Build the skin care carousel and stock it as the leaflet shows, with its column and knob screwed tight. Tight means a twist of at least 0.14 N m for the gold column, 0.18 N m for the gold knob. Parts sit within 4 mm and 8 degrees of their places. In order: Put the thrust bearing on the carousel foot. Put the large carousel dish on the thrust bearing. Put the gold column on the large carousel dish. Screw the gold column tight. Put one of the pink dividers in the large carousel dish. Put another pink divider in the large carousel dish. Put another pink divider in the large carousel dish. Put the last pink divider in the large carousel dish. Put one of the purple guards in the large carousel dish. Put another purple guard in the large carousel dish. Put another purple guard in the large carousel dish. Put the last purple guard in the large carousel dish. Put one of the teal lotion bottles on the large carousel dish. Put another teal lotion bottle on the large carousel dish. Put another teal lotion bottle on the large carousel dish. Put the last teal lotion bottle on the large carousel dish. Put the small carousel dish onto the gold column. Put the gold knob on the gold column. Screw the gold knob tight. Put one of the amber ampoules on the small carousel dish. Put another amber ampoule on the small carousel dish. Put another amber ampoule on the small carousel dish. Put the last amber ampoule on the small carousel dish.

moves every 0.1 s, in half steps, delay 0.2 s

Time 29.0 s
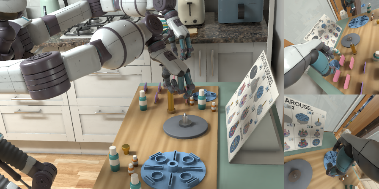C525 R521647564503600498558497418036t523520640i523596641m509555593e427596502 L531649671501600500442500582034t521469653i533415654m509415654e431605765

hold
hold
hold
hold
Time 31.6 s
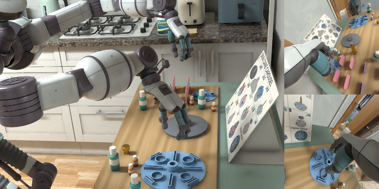C525 R514667535502600498558497419066t522513653i533600655m509597655e410606482 L531649671501600500442500582034t521469653i533415654m509415654e431605765

R492552477498500501500t500499500i500499500m500499500
R496542487t500503499i500497499m500495499
R498526494t499500500i500498500m500499500
R499512498t500505500
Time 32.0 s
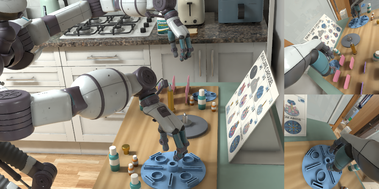C525 R512681527502600498558497419048t522523653i533591655m509591654e406612478 L531649671501600500442500582034t521469653i533415654m509415654e431605765

Rt500504500i500499500m500499500
Rt501510499i500495499m500496499
Rt500501500i501500500m501500500
Ri500501500m500502500
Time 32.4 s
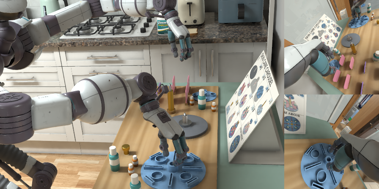C525 R512684526502600497558497419044t521525653i533589655m509589654e406614477 L531649671501600500442500582034t521469653i533415654m509415654e431605765

Rm500503501
R500510500i500501500
R501526502500502500500
R501536502
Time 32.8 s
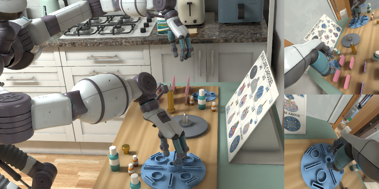C525 R512684526502600497558497419042t522527653i534589654m509589654e406614477 L531649671501600500442500582034t521469653i533415654m509415654e431605765

R503532501
R500522500
hold
hold
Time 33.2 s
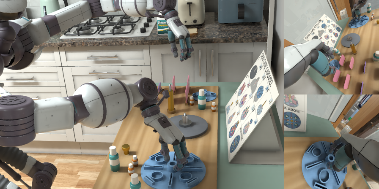C525 R512690527502600497558497418042t521527653i534589654m509590655e407617478 L531649671501600500442500582034t521469653i533415654m509415654e431605765

hold
Rt500501500m500499500
Rt500504500i500497500m500496500
Rt500505500i500496500m500495500
Rt500505500i500496500m500495500
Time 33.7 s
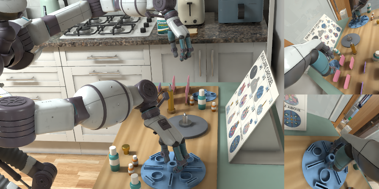C525 R512691527502600497558497418042t521527653i534589654m509590655e407617478 L531649671501600500442500582034t521469653i533415654m509415654e431605765

Rt500504500i500496500m500495500
Rt500504500i500501500m500495500
Rt500499500i500501500m500494500
Rt500506499i500497500m500497499
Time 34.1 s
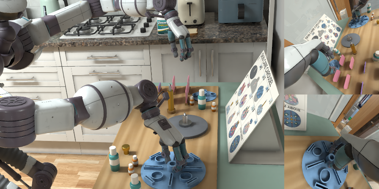C525 R512691527502600497558497418033t522532653i534585655m509583655e407617478 L531649671501600500442500582034t521469653i533415654m509415654e431605765

Rt501517495i499491498m500492496
Rt502528491i498486496m499488494
Rt502528491i498488496m499487494
R500492500t501520494i499492498m499488496
R500480500t501518495i499493498m500489496e497484499
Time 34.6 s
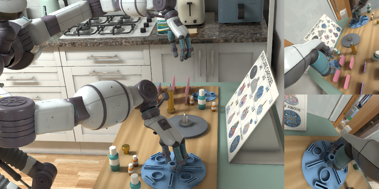C525 R512691527502600497558497418026t522535653i533581654m509582654e407617478 L531649671501600500442500582034t521469653i533415654m509415654e431605765

R500472500
R500474500t501520495
R500482500t502523493i499491498m499487495
Rt502526492i499489497m499486494
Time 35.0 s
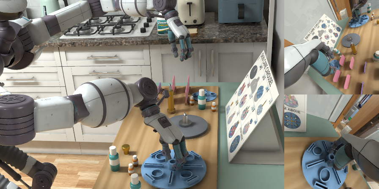C525 R512688526502600497558497418026t522535653i533581654m509582654e407615478 L531649671501600500442500582034t521469653i533415654m509415654e431605765

Rt502527491m499485494
R500498500
hold
hold
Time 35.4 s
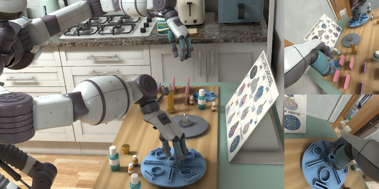C525 R512686526502600497558497418026t522535653i534581654m509582654e407614478 L531649671501600500442500582034t521469653i533415654m509415654e431605765

R501476508
R505452521
R511438547
R517440570
R524446589
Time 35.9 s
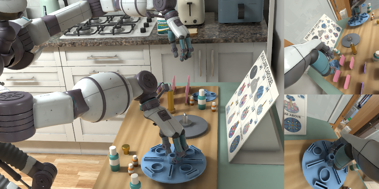C525 R512682528502600497558497418026t522535653i534581654m509582654e407612478 L531649671501600500442500582034t521469653i533415654m509415654e431605765

R526456597500498500500e560472558
R525466601
R524472604
R525480606
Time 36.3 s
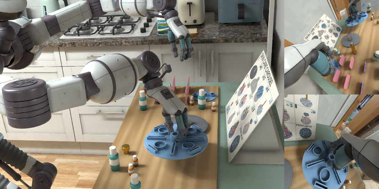C525 R517671545502600498558497419026t522535653i534581654m509582654e417608488 L531649671501600500442500582034t521469653i533415654m509415654e431605765

R525484607
R527488607500498500500
R527492605
R525500599499498498500
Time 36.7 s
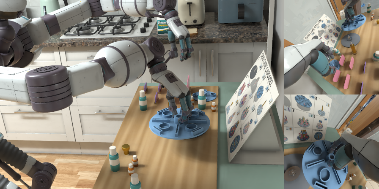C525 R521667567502600498558497419026t522536653i534581654m509582654e430605503 L531649671501600500442500582034t521469653i533415654m509415654e431605765

R520508592
R517516575
R513520559
R510524537
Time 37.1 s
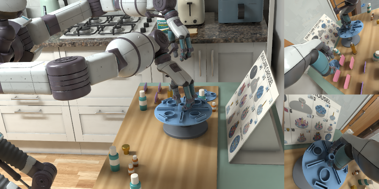C525 R526667588502600497559497419026t522536653i534581654m509582654e440606519 L531649671501600500442500582034t521469653i533415654m509415654e431605765

R504524520
R500516506
hold
Rt501526492
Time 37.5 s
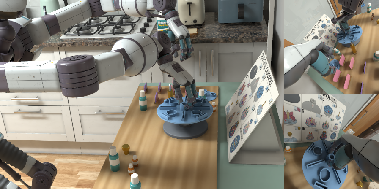C525 R529671597502600497559496419026t522536653i534581654m509582654e444608527 L531649672501600500442500582034t521469653i533415654m509415654e431605765

R500496500
hold
hold
hold
R500502500
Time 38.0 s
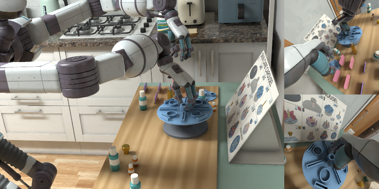C525 R529673597502600497559496420026t522535653i534581654m509582654e444609527 L531649671501600500442500582034t521469653i533415654m509415654e431605765

R500506500
R498510501
R498510501502500499500
R500510500
R500508500
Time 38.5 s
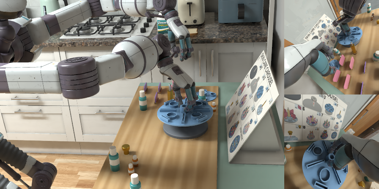C525 R528674597502600497559497420026t522535653i534581654m509582654e444610527 L531649671501600500442500582034t521469653i533415654m509415654e431605765

R501508502
R499508503
R500510500
R500510500
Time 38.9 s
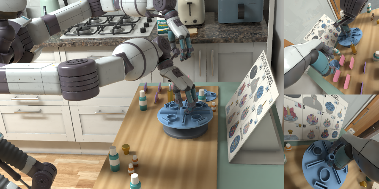C525 R529677597503600498559497419026t522535653i534581654m509582654e444611527 L531649671501600500442500582034t521469653i533415654m509415654e431605765

R499508498
R498508501
R500510500
R500510500
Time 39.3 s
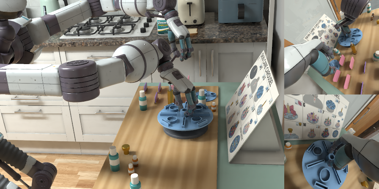C525 R529679597503600498559497420026t522535653i534581654m509582654e444612527 L531649671501600500442500582034t521469653i533415654m509415654e431605765

R500508500
R500508500
R500508500
R500508500
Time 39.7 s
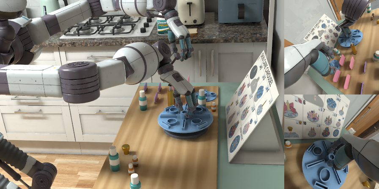C525 R529681598503600498559497420026t522535653i534581654m509582654e444613527 L531649671501600500442500582034t521469653i533415654m509415654e431605765

R500508500
R500510500
R500510500
R500510500
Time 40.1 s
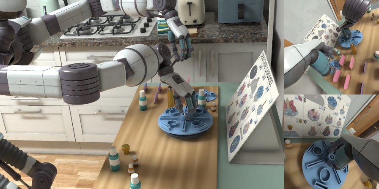C525 R529683597503600498559497420026t522535653i534581654m509582654e444614528 L531649671501600500442500582034t521469653i533415654m509415654e431605765

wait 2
R498502501t500520494i499491498m500488496
Rt500507499i500497500m500496499
Rt500499500i500501500m499500500
R500502500m500501500
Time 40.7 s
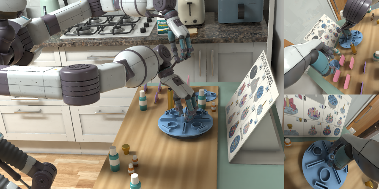C525 R529685597503600498559497419026t522535653i534581654m509582655e445615528 L531649671501600500442500582034t521469653i533415654m509415654e431605765

hold
Rt500499500i500501500m500501500
Rt500498500i500503500m500503500
Rt500496500i500504500m500504500
hold
Rt500498500i500503500m500501500
R500496500i500503500 L499496498
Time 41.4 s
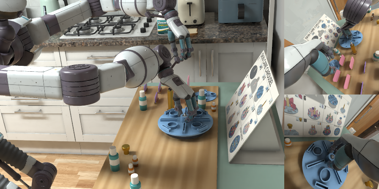C525 R529685598503600498559497420035t522531653i534584654m508587655e445616528 L531649671501600500442500582034t521469653i533415654m509415654e431605765

R499478498t500501500i500503500 L498480494500496500500
R498454494501498502500t500499500i500501501 L496460487500490500500
R495432479501490502500i500499501 L489456472499480498500
R489424461500482500500 L481464456499472498500
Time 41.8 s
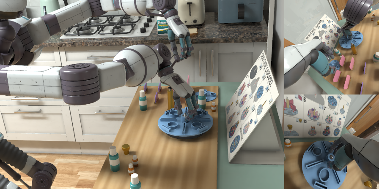C525 R529682597502600498559497420037t522530653i534588654m508587655e444615527 L531646671501600500441500580034t521469653i533415654m509415654e431604765

R480424441500476500500i500499500 L476480447500466500500
R476428428501470502500 L477492444500464500500
R475436418501466502500m501500500 L477504444501464497500e509476484
R474442416501464502500e427470402 L480510446501464497500e511472482
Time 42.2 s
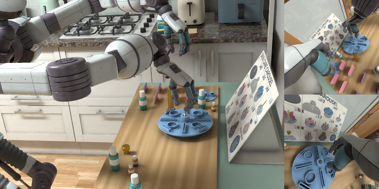C525 R526667588502600498570497429038t522529653i534587655m508587655e439606518 L527640662501600500425501566034t521469653i533415654m509415654e431600764

R473446414503464501500 L478514446499462498500
R473448414503464501500 L478518446499462498500
R473456414501464502500 L478524446499464498500
R475460413501464502500 L480528446499464498500
